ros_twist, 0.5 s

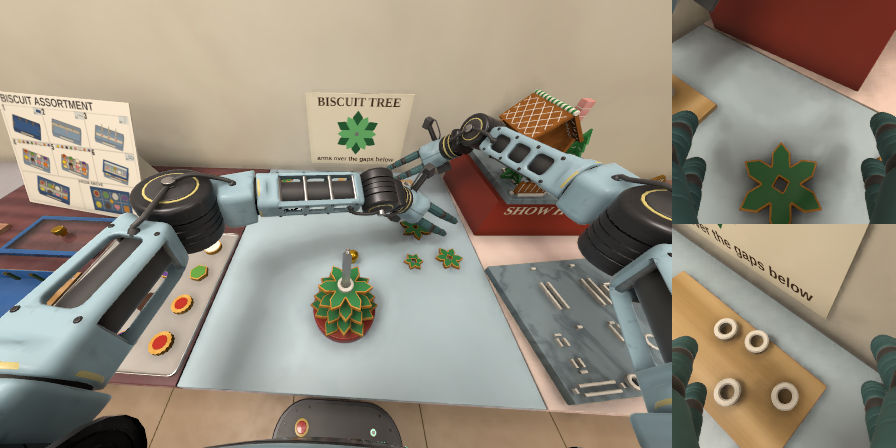R 735 -185 80, 53 45 -72, 64 -77 0, 112, tips 19 -66 132, 19 66 131, -19 66 131, -19 -66 131. L 555 -200 68, 45 -66 -60, -82 -57 0, 112, tips 19 66 131, 19 -66 131, -19 -66 131, -19 66 131. Base. Head 3 47. Camera 134 3 458, 68 4 -73, 5 -100 0

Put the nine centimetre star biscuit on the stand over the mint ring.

right_twist: {linear: {x: 0.000, y: 0.000, z: 0.000}, angular: {x: 0.00, y: 0.00, z: 0.00}}
right_gripper: {position: 0.112}
right_thumb: {thumb_x: 0.000, thumb_y: 0.000, thumb_z: 0.000}
right_index: {index_x: 0.000, index_y: 0.000, index_z: 0.000}
right_middle: {middle_x: 0.000, middle_y: 0.000, middle_z: 0.000}
right_ring: {ring_x: 0.000, ring_y: 0.000, ring_z: 0.000}
left_twist: {linear: {x: 0.001, y: 0.000, z: -0.005}, angular: {x: 0.00, y: 0.00, z: 0.00}}
left_gripper: {position: 0.086}
left_thumb: {thumb_x: 0.000, thumb_y: -0.032, thumb_z: 0.000}
left_index: {index_x: 0.000, index_y: 0.032, index_z: 0.000}
left_middle: {middle_x: 0.000, middle_y: 0.033, middle_z: 0.000}
left_ring: {ring_x: 0.000, ring_y: -0.031, ring_z: 0.000}
cmd_vel: {linear: {x: 0.000, y: 0.000}, angular: {z: 0.000}}
head: {pan: 0.00, tilt: 0.00}
